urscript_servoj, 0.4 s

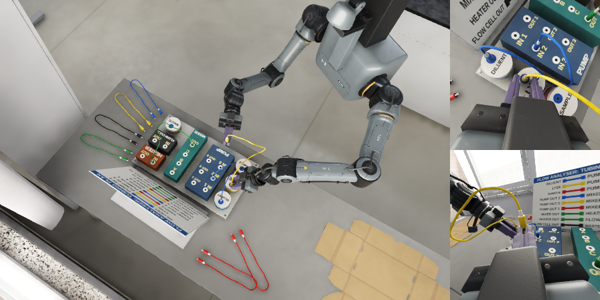R joints 31 -4 -9 89 -46 -21 22, 658 61 924, 61 79 0, 79 -61 0, 4. L joints 89 43 -86 77 -56 1 86, 698 216 841, 48 -36 -80, -62 -79 -1, 24. Torso joints 216. Base. Camera 1024 611 2249, -23 -35 -91, -88 47 4
servoj([0.5364, -0.0725, -0.1639, 1.5516, -0.8038, -0.3615, 0.3811]) # right
rq_move(244) # right
servoj([1.5537, 0.7446, -1.4997, 1.3453, -0.9851, 0.0107, 1.5000]) # left
rq_move(190) # left
set_torso([0.216])
set_base([0.000, 0.000, 0.0000])

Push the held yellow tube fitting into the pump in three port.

servoj([0.5380, -0.0724, -0.1634, 1.5519, -0.8047, -0.3627, 0.3829]) # right
rq_move(255) # right
servoj([1.6336, 0.7901, -1.4757, 1.4282, -1.0762, 0.0279, 1.5605]) # left
set_torso([0.215])
set_base([0.000, 0.000, 0.0002])
